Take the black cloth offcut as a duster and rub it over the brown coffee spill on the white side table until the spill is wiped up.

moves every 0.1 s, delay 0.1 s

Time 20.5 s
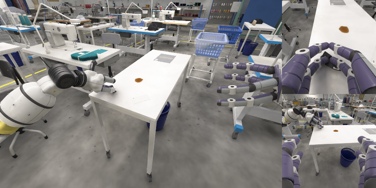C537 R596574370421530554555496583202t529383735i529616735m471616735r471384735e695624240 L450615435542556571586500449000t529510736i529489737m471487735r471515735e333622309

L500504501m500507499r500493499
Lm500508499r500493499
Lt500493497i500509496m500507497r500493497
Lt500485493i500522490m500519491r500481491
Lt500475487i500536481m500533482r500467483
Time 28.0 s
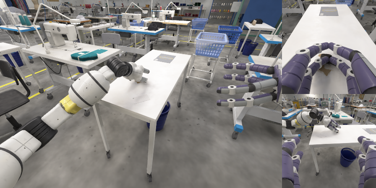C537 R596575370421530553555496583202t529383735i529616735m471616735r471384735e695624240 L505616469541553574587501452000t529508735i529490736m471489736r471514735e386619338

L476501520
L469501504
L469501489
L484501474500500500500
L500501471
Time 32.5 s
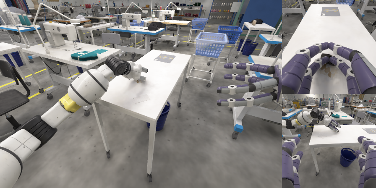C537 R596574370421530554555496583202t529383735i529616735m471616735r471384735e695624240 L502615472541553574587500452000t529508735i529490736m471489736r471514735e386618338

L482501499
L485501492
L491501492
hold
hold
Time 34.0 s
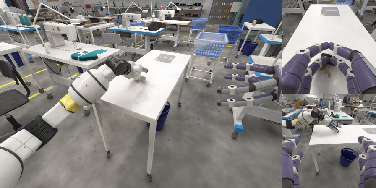C537 R596574370421530554555496583202t529383735i529616735m471616735r471384735e695624240 L503615471541553574587500451000t529508735i529490736m471489736r471514735e387618338

L487501480
L478501492
L475501505
L481501518
L491501526
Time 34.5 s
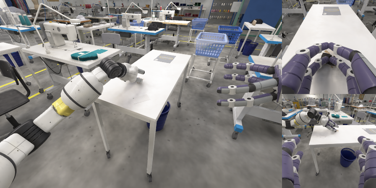C537 R596574370421530554555496583202t529383735i529616735m471616735r471384735e695624240 L495615466541552575588500452000t529508735i529490736m471489736r471514735e379621335

L506501526
L517501519
L525501505
L526501492e517507501
L516501480
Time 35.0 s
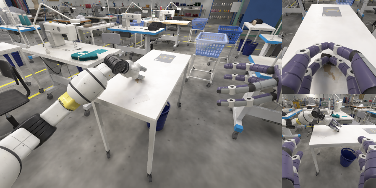C537 R596575370421530554555496583202t529383735i529616735m471616735r471384735e695624240 L501615474541554574587500451000t529508735i529490736m471489736r471514735e385616339

L505501475
L491501478
L482501485
L476501498
L477501509
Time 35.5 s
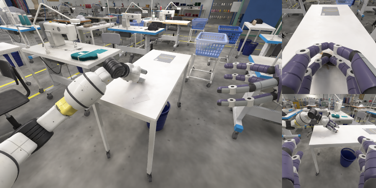C537 R596574370421530554555496583202t529383735i529616735m471616735r471384735e695624240 L499615465541552575588500452000t529508735i529490736m471489736r471514735e382621336

L486501520
L497501525
L511501521500500500500
L520501513
L524501499e520503503
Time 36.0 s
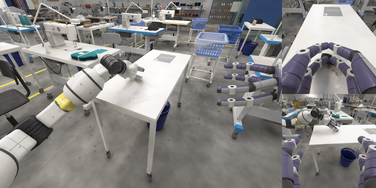C537 R596574370421530554555496583202t529383735i529616735m471616735r471384735e695624240 L497615474542553574587499451000t529508735i529490736m471489736r471514735e382617338

L521501488e513508499
L512501479
L501501477
L488501481500500500500
L480501490
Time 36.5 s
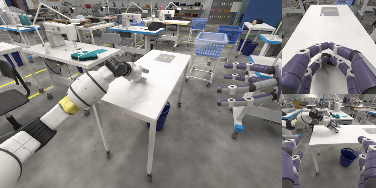C537 R596574370421530554555496583202t529383735i529616735m471616735r471384735e695624240 L503615467541552575588500452000t529508735i529490736m471489736r471514735e385620337

L478501503
L482501513
L492501520
L502501521
L512501515
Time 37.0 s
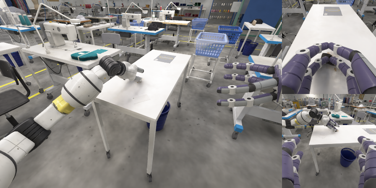C537 R596574370421530554555496583202t529383735i529616735m471616735r471384735e695624240 L495615471542553574587500451000t529508735i529490736m471489736r471514735e380619336

L519501506
L520501495e515506501
L516501486
L506501481
L496501482
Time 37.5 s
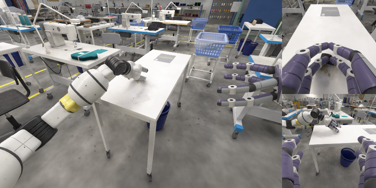C537 R596574370421530554555496583202t529383735i529616735m471616735r471384735e695624240 L503615470541553574587500451000t529508735i529490736m471489736r471514735e386618338

L488501488
L483501496
L484501506
L489501513
L497501517
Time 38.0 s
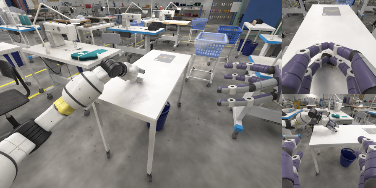C537 R596574370421530554555496583202t529383735i529616735m471616735r471384735e695624240 L496615468541553574587500451000t529508735i529490736m471489736r471514735e380620336

L504501516
L512501510
L516501502
L515501494
L510501488
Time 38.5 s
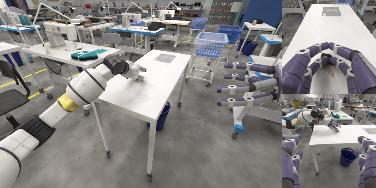C537 R596574370421530554555496583202t529383735i529616735m471616735r471384735e695624240 L500615472541553574587500451000t529508735i529490736m471489736r471514735e384617338

L502501486
L495501487
L489501493
L486501500e492503496
L489501507
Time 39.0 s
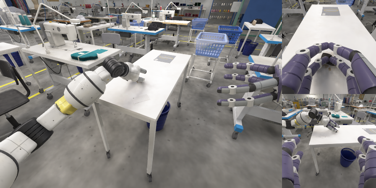C537 R596574370421530554555496583202t529383735i529616735m471616735r471384735e695624240 L499615467541552575588500452000t529508735i529490736m471489736r471514735e382620337

L494501511
L501501512
L506501510
L511501505
L512501500
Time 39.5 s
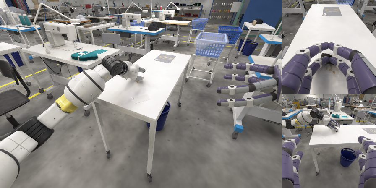C537 R596574370421530554555496583202t529383735i529616735m471616735r471384735e695624240 L498615472541553574587500451000t529508735i529490736m471489736r471514735e383619337

L509501494
L505501491
L502501493
hold
L501501500
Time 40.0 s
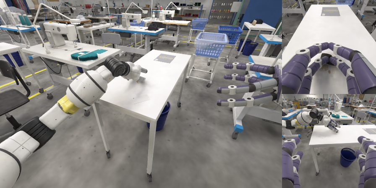C537 R596574370421530554555496583202t529383735i529616735m471616735r471384735e695624240 L501615469541553574587500451000t529508735i529490736m471489736r471514735e384619337

hold
hold
hold
hold
L500494500
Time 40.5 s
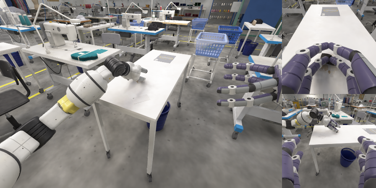C537 R596574370421530554555496583202t529383735i529616735m471616735r471384735e695624240 L501615469541553574587500451000t529508735i529490736m471489736r471514735e384619337

L499484499
L493468494
L486458488500501500500
L476460481499501500500e480486501
L469471474498501501500e473493495
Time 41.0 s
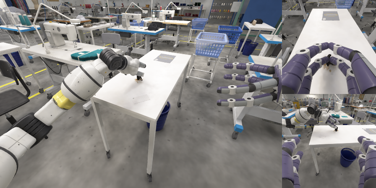C537 R596574370421530554555495583202t529383735i529616735m471616735r471384735e695624240 L497602466542552574587500451000t529508735i529490736m471489736r471514735e381615339

L464483470498501501500
L462491468
L461500468498501500500
L461505468498502501500
L460506468498502501500
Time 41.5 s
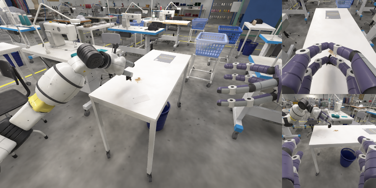C537 R596574370421530554555496583202t529383735i529616735m471616735r471384735e695624240 L478596449542553573587500450000t529508735i529490736m471489736r471514735e363615332

L461508468
L471507476497501501500
L483505485e485502490
L493503494
hold
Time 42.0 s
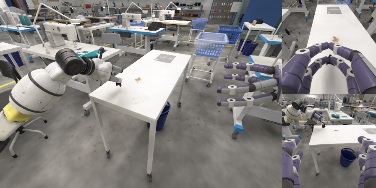C537 R596574370421530554555496583202t529383735i529616735m471616735r471384735e695624240 L463599437543555572586500449000t529508735i529490736m471489736r471514735e345617322

hold
hold
L500500500
hold
hold
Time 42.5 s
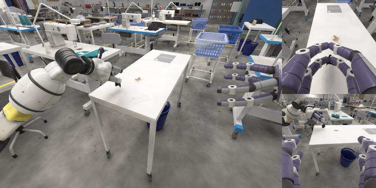C537 R596574370421530554555496583202t529383735i529616735m471616735r471384735e695624240 L463599437542556571586500449000t529508735i529490736m471489736r471514735e345617322

hold
hold
hold
hold
hold
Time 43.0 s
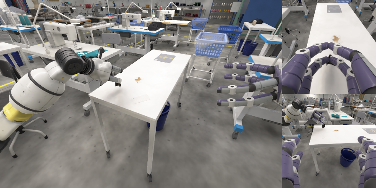C537 R596574370421530554555496583202t529383735i529616735m471616735r471384735e695624240 L463599437542556571586500449000t529508735i529490736m471489736r471514735e345617322

hold
hold
hold
hold
hold
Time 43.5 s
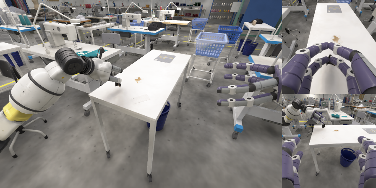C537 R596574370421530554555496583202t529383735i529616735m471616735r471384735e695624240 L463599437542556571586500449000t529508735i529490736m471489736r471514735e345617322

hold
hold
hold
hold
hold
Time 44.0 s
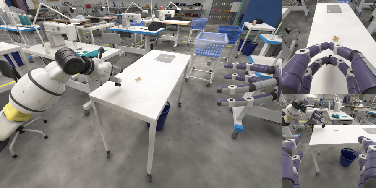C537 R596574370421530554555496583202t529383735i529616735m471616735r471384735e695624240 L463599437542556571586500449000t529508735i529490736m471489736r471514735e345617322

hold
hold
hold
hold
hold
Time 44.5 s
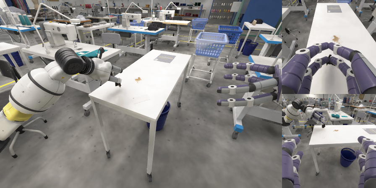C537 R596574370421530554555496583202t529383735i529616735m471616735r471384735e695624240 L463599437542556571586500449000t529508735i529490736m471489736r471514735e345617322

hold
hold
hold
hold
hold
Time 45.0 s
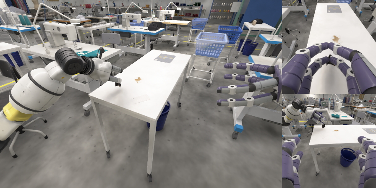C537 R596574370421530554555496583202t529383735i529616735m471616735r471384735e695624240 L463599437542556571586500449000t529508735i529490736m471489736r471514735e345617322

hold
hold
hold
hold
hold
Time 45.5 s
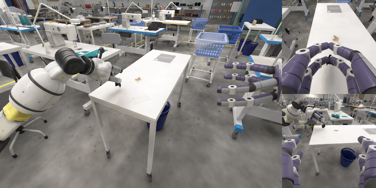C537 R596574370421530554555496583202t529383735i529616735m471616735r471384735e695624240 L463599437542556571586500449000t529508735i529490736m471489736r471514735e345617322

hold
hold
hold
hold
hold
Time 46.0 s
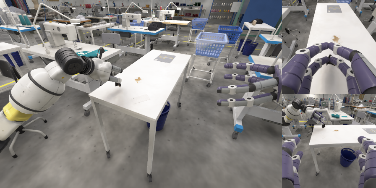C537 R596574370421530554555496583202t529383735i529616735m471616735r471384735e695624240 L463599437542556571586500449000t529508735i529490736m471489736r471514735e345617322

hold
hold
hold
hold
hold
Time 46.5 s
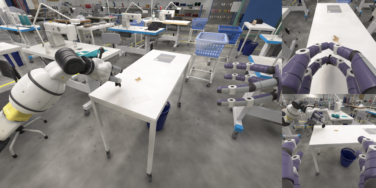C537 R596574370421530554555496583202t529383735i529616735m471616735r471384735e695624240 L463599437542556571586500449000t529508735i529490736m471489736r471514735e345617322

L505501504
L511502509
L521505516
L529507522501499499500
L533511526
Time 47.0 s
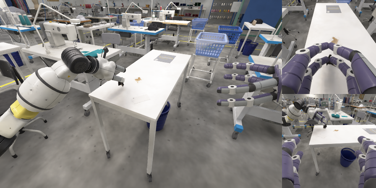C537 R596574370421530553555496584202t529383735i529616735m471616735r471384735e695624240 L469600442543556571586500449000t529508735i529490736m471489736r471514735e350617325

L533513526
L533513525502499499500
L533515524
L532517525503498499500
L531517525
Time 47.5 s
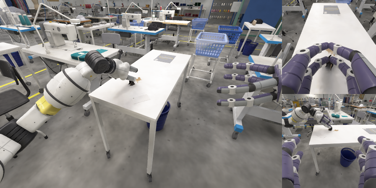C537 R596574370421530553555496584202t529383735i529616735m471616735r471384735e695624240 L486608455542556572586499450000t529508735i529490736m471489736r471514735e367618332

L531517525e533508507
L530515524502499499500
L525511521
L517506518
L511503522502499499500
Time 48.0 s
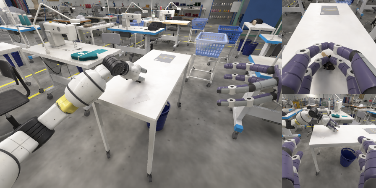C537 R596574370421530553555496583202t529383735i529616735m471616735r471384735e695624240 L501615468542554573587499451000t529508735i529490736m471489736r471514735e383619337

L505503528
L492502528
L477501520502499500500
L470502504
L471502489501500500500
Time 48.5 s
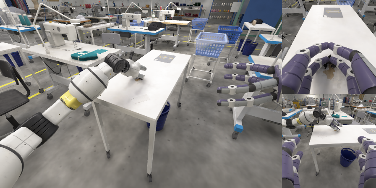C537 R596574370421530554555496583202t529383735i529616735m471616735r471384735e695624240 L498615479541553574588500452000t529508735i529490736m471489736r471514735e388615340

L485501477e479512489
L499501473499500500500e489511492
L516502478e504508498
L525501489
L528501504
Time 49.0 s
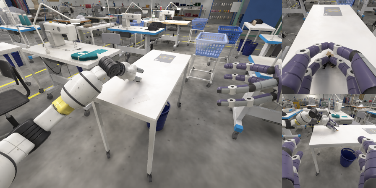C537 R596574370421530554555496583202t529383735i529616735m471616735r471384735e695624240 L496615469542552574587500451000t529508735i529490736m471488736r471514735e379620336

L521501517500500500500
L507501525
L493501525
L479501515
L473501503
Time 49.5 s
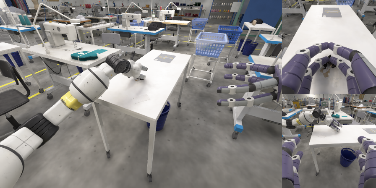C537 R596574370421530554555496583202t529383735i529616735m471616735r471384735e695624240 L501615478541553574587500451000t529508735i529490736m471489736r471514735e388616340

L476501489
L486502480
L501501477e493510493
L514501480e505507498
L523501491e516502504
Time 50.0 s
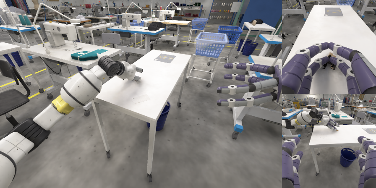C537 R596574370421530554555495583202t529383735i529616735m471616735r471384735e695624240 L494615471542552575587500451000t529508735i529490736m471489736r471514735e379620336

L524501504e522497507
L516501517
L506501522
L492501520
L482501512
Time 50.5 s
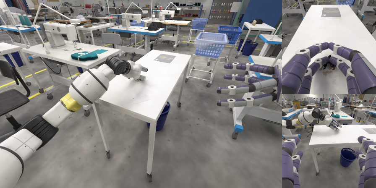C537 R596575370421530554555496583202t529383735i529616735m471616735r471384735e695624240 L502616476541553574587500451000t529508735i529490736m471489736r471514735e387618339

L477501501
L481501491
L491501483500500500500
L501501481
L513501485
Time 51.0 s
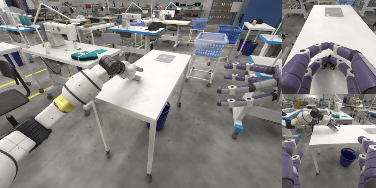C537 R596574370421530554555496583202t529383735i529616735m471616735r471384735e695624240 L494616473542552574587500451000t529508735i529490736m471489736r471514735e380618337

L519501493
L519501505
L514501513e519497506
L503501517500500500500
L493501515
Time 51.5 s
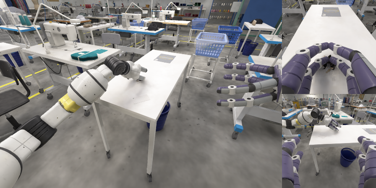C537 R596574370421530554555496583202t529383735i529616735m471616735r471384735e695624240 L501616474541553574587500451000t529508735i529490736m471489736r471514735e386618338

L485501509
L482501501
L487501492
L493501486
L502501486
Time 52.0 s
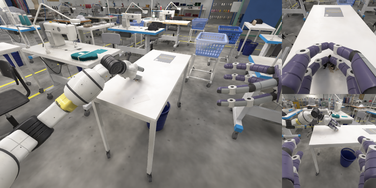C537 R596574370421530554555496583202t529383735i529616735m471616735r471384735e695624240 L495615475541552574587500451000t529508735i529490736m471489736r471514735e383618338

L509501489
L514501497
L514501504
L508501510
L501501512
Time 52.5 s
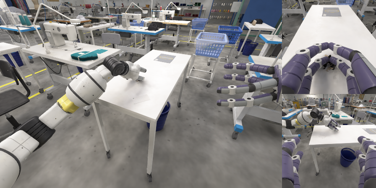C537 R596574370421530554555496583202t529383735i529616735m471616735r471384735e695624240 L500615472541553574587500451000t529508735i529490736m471489736r471514735e384619338

L494501510
L490501506
L491501503
hold
hold
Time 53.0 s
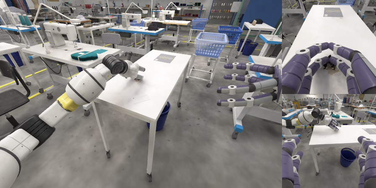C537 R596574370421530554555496583202t529383735i529616735m471616735r471384735e695624240 L497615476541553574587500451000t529508735i529490736m471489736r471514735e384617338

hold
hold
hold
hold
L499493500
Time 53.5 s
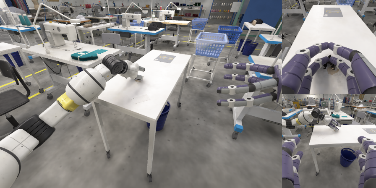C537 R596574370421530554555496583202t529383735i529616735m471616735r471384735e695624240 L497615476541553574587500451000t529508735i529490736m471489736r471514735e384617338

L498484499
L493468493e495488504
L487459485499501500500e489486503
L478460476
L472471469499501501500
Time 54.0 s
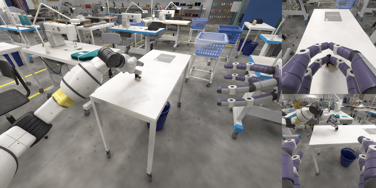C537 R596574370421530554555496583202t529383735i529616735m471616735r471384735e695624240 L493602472542552574587500451000t529508735i529490736m471489736r471514735e382613339

L467484465499501501500
L464492462498502501500
L464499461e461507481
L464504460
L464507460497501500500
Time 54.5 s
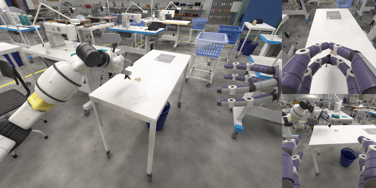C537 R596574370421529554555496583202t529383735i529616735m471616735r471384735e695624240 L476596452542553574587501450000t529508735i529490736m471489736r471514735e362614333

L466509463497501501500
L474508472
L484506482
L493503492497501501500
hold
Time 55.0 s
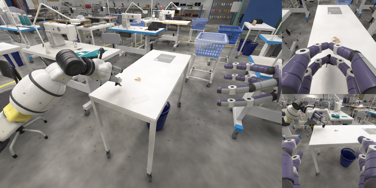C537 R596575370421530554555496583202t529383735i529616735m471616735r471384735e695624240 L462599437542554572586500449000t529508735i529490736m471489736r471514735e345617321

hold
hold
hold
hold
hold
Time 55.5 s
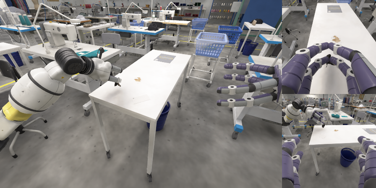C537 R596574370421530554555496583202t529383735i529616735m471616735r471384735e695624240 L462599437542556571586500449000t529508735i529490736m471489736r471514735e345616322

hold
hold
hold
hold
hold
